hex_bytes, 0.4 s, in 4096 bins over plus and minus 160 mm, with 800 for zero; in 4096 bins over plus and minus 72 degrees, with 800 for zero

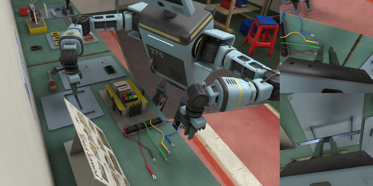R -313 797 1037, 0 100 0, -44 0 90, 23. L 233 769 721, 0 100 -1, 46 0 -89, 17. Base. Camera 911, 2 61 79, 100 -3 0

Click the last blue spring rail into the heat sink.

29472C77C800800800FFE800800800800800800D7B800800800
